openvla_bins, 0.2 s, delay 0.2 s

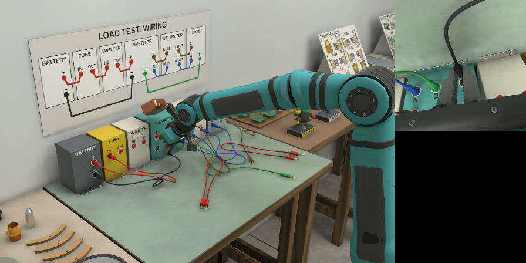R -106 66 1511, -40 60 69, -69 30 -66, 11. Camera 742, 0 -91 -42

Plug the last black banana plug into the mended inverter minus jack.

125 127 131 128 128 128 0
